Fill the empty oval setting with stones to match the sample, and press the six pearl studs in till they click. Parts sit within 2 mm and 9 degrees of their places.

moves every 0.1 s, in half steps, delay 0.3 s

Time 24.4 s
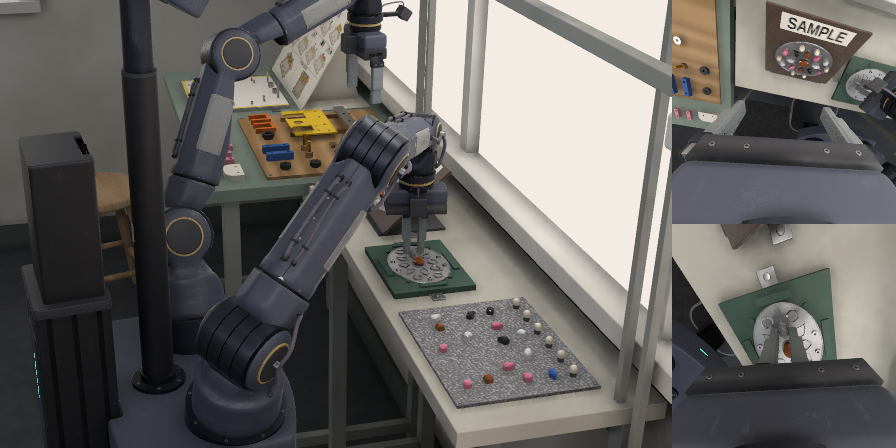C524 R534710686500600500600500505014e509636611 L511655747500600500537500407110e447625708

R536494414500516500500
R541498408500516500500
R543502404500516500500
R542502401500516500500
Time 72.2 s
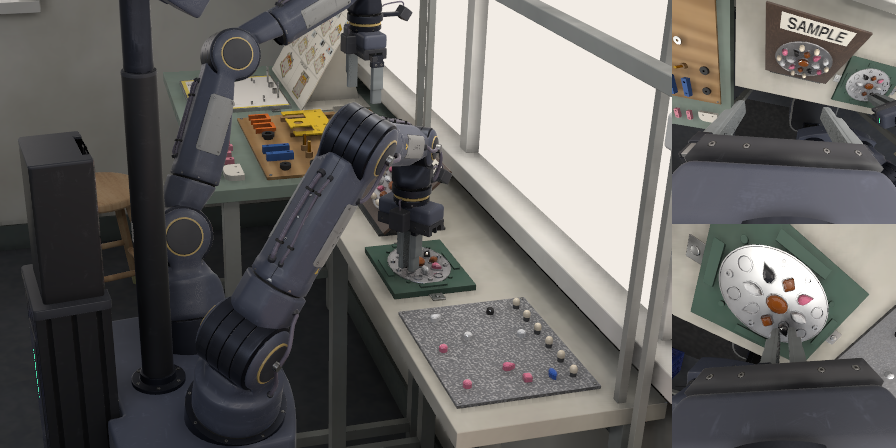C524 R531713669500600500579500439011e504628599 L511655747500600500537500407110e447626708

R498502499501500498510
R498502499501500498505
hold
hold
hold
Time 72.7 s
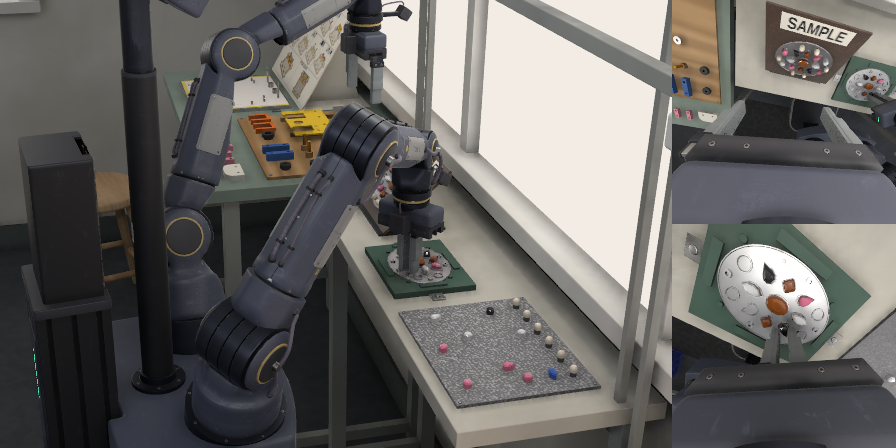C524 R531713669500600500579500439011e504628599 L511655747500600500537500407110e447626708

hold
R498490496
R498470496
R502458489500504500508
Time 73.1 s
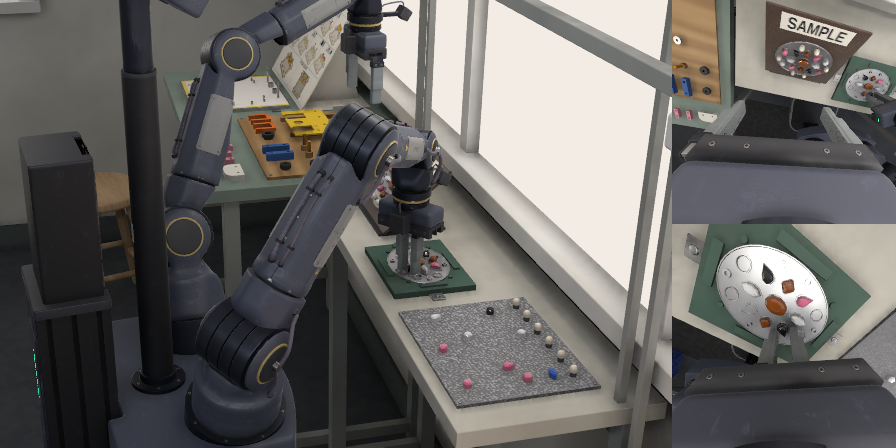C524 R531713669500600500579500439016e504628599 L511655747500600500537500407110e447626708

R510462473500508500500
R522474450500512500500
R530486429500516500500
R535494416500518500500
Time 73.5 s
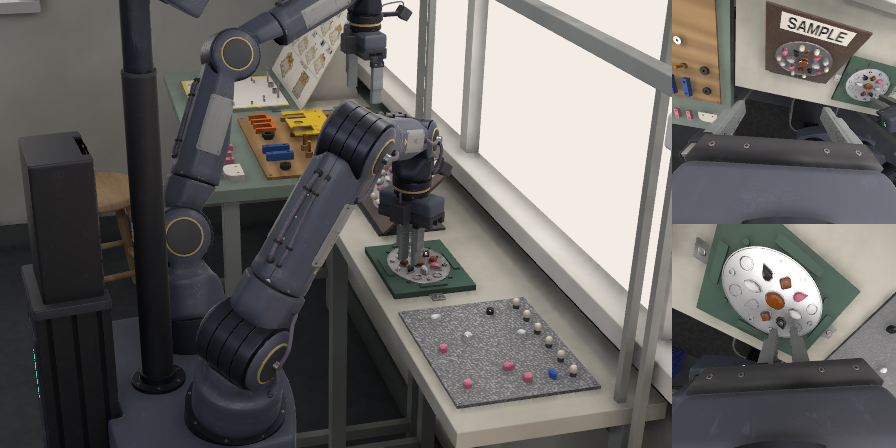C524 R532706667500600500577500437016e502626595 L511655747500600500537500407110e447626708

R539500407500518500500
R542502401500518500500
R544504398500520500500
R544506398500520500500
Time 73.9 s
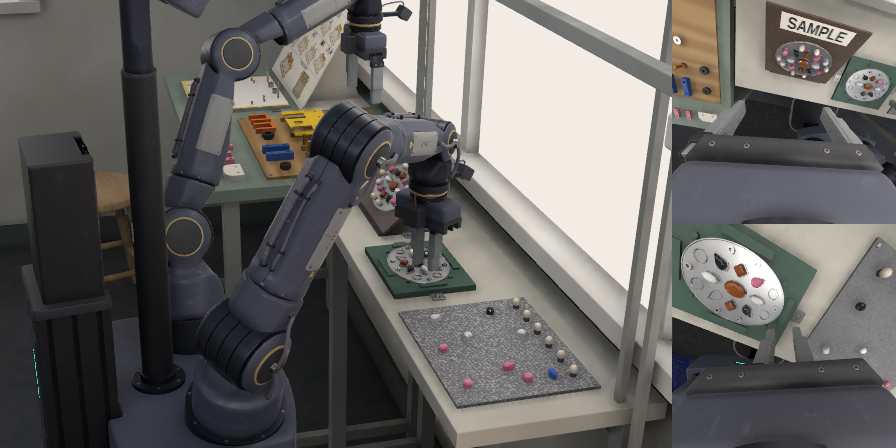C524 R538705653500600500570500429024e501624587 L511655747500600500537500407110e447626708

R542506401500518500500
R542504401498518499500
R543504400498518499500
R543504400500518500500
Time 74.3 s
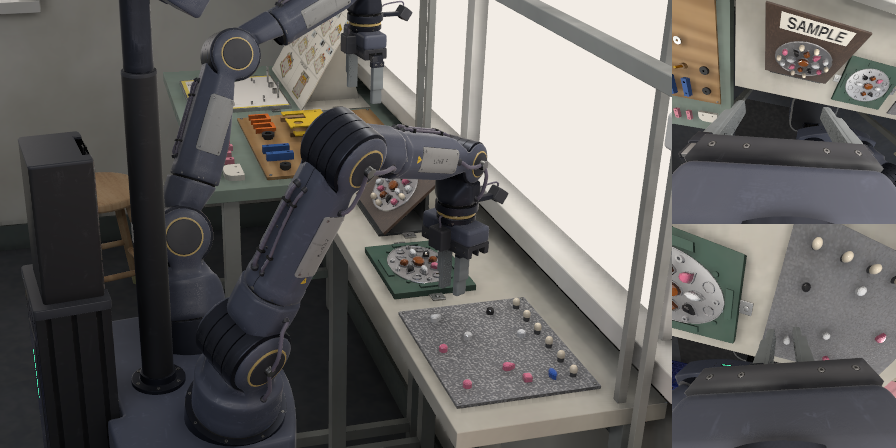C524 R548705632500600501560501420024e498622575 L511655747500600500537500407110e447626708

R542504401500518500500
R542506406500518500500
R536512414498518499500
R531518427498518499500
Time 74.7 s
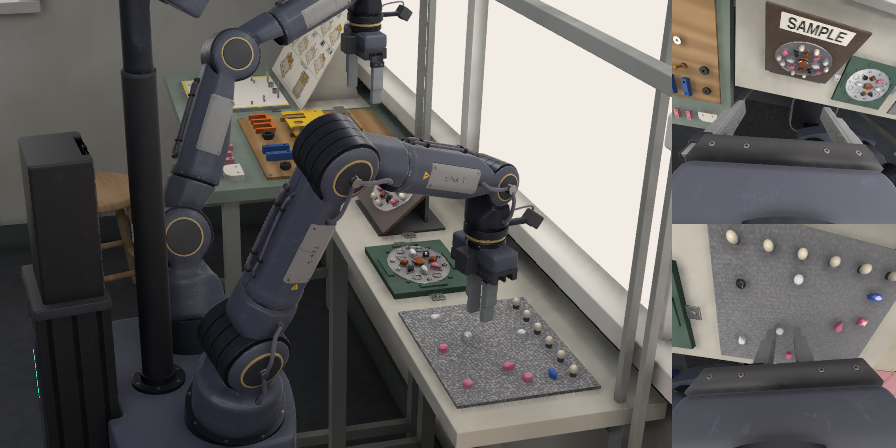C524 R558706609500600501547501412024e495622566 L511655747500600500537500407110e447626708

R521522447500514500500
R512518465500508500500
R505510484
R500502496498502499500
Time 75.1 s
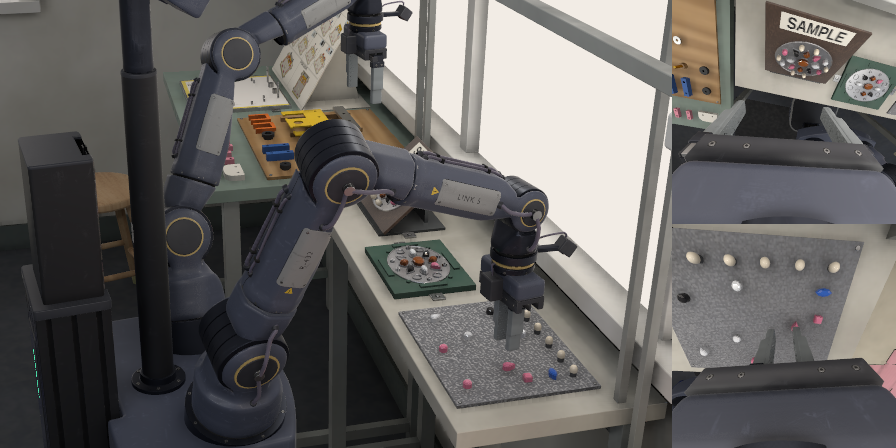C524 R565709595500600500537500407024e496622563 L511655747500600500537500407110e447626708

hold
R496500500500500500500
hold
R498502499
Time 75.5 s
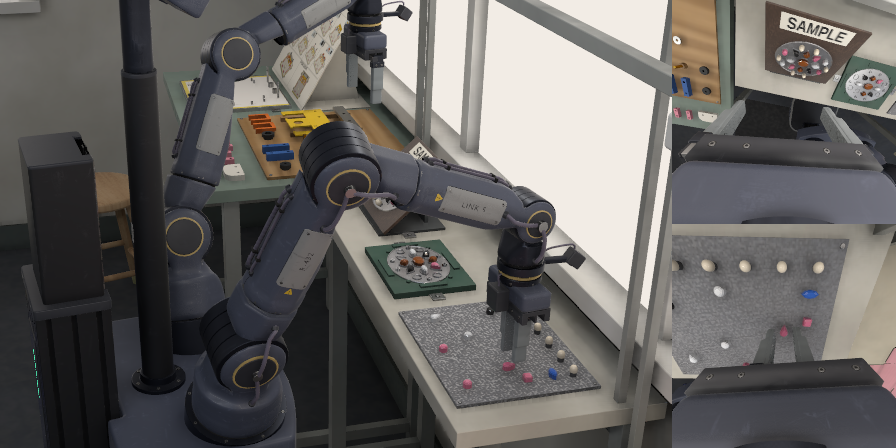C524 R566710592500600500534500406024e497623563 L511655747500600500537500407110e447626708

R497512501500496500500
R497522501500494500500
R496524500
R498520499
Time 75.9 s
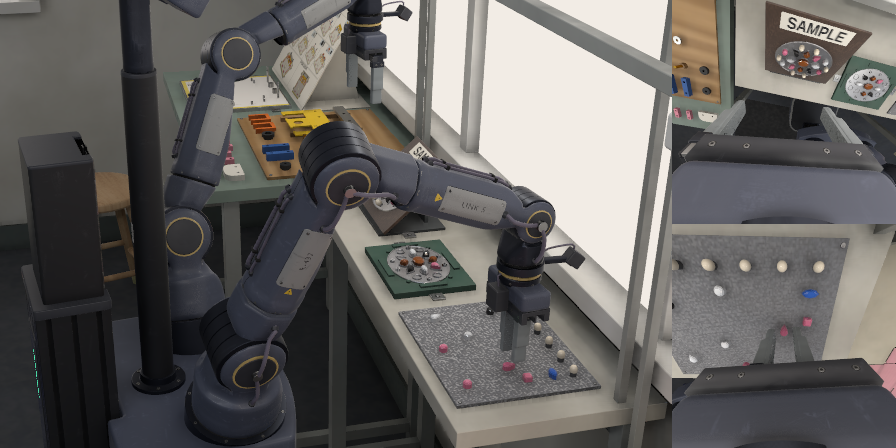C524 R566711592500600500535500406024e497623563 L511655747500600500537500407110e447626708

R497512501
hold
hold
R498500499500500500476
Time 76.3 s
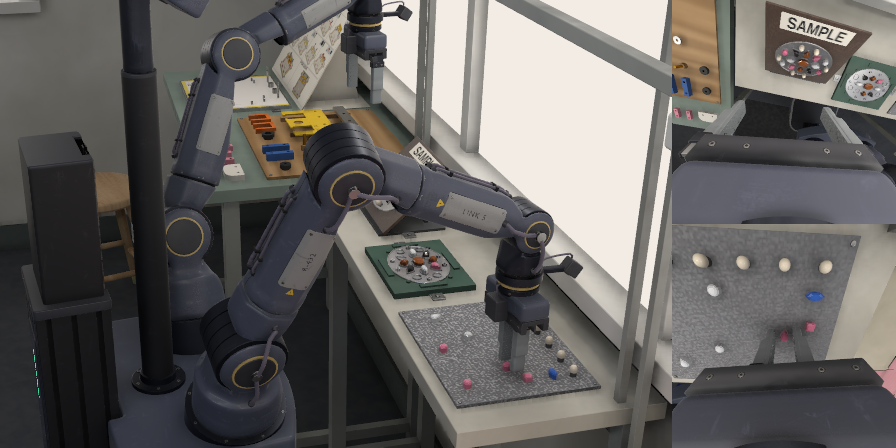C524 R566715592500600500537500407024e498623563 L511655747500600500537500407110e447626708

hold
hold
hold
hold
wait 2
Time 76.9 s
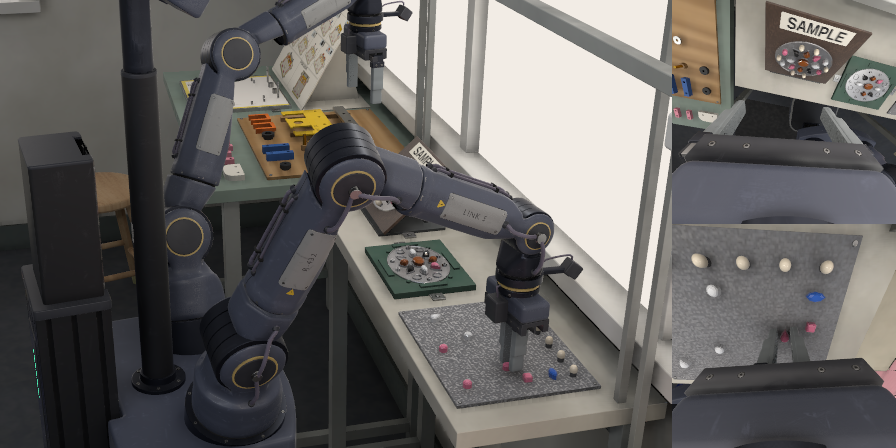C524 R566715592500600500537500407012e499624563 L511655747500600500537500407110e447626708

hold
hold
hold
R496502500
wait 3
R498478499
R497456501500498500500
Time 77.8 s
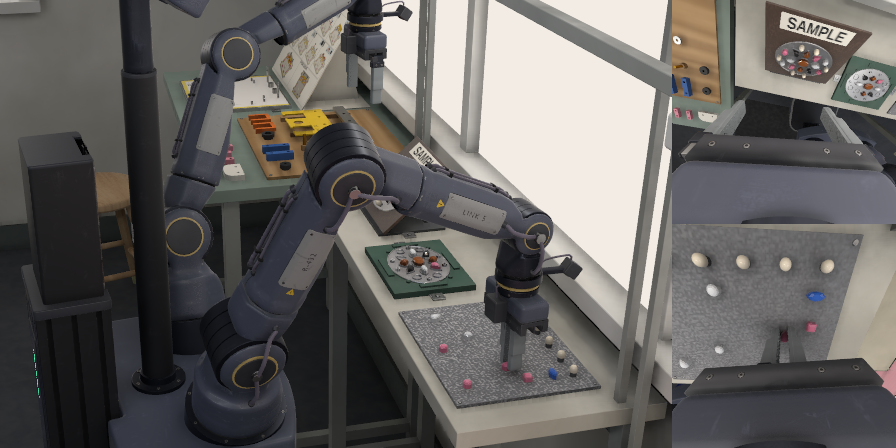C524 R566715592500600500537500407011e498623563 L511655747500600500537500407110e447626708

R494452510500488500500
R489462521500478500500
R484476533500468500500
R481484542500462500500
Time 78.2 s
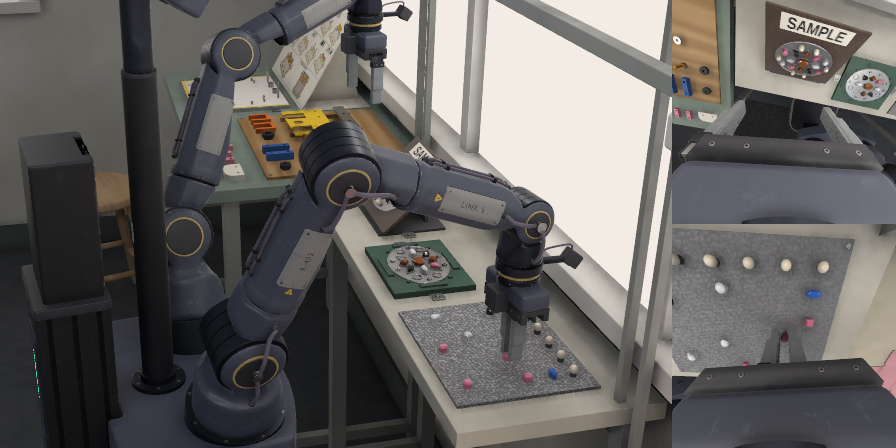C524 R565708593500600500540500408011e496623563 L511655747500600500537500407110e447626708

R476492551500460500500
R474498554500460500500
R474500554500462500500
R475502555502462501500
